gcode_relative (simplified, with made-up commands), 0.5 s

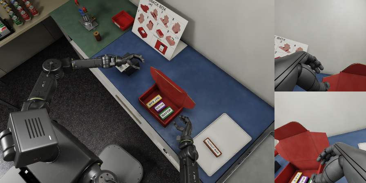R 512 -262 1006, 22 86 -46, 97 -25 -1, 30, tips 12 18 104, 18 61 105, 3 61 105, -10 61 102, -23 63 91. L 648 83 1080, 10 -92 -37, -94 2 -33, 30, tips 13 -18 105, 18 -61 105, 3 -61 105, -11 -61 102, -23 -63 92. Base. Camera 223 -360 1979, 27 35 -90, 61 -78 -12

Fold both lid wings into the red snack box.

T1 G91 G1 X64.4 Y-37.9 Z24.0 A11.7 B2.4 C-3.0 S29.9
T2 G91 G1 X27.9 Y1.3 Z-22.1 A-9.0 B18.0 C-3.3 S30.4
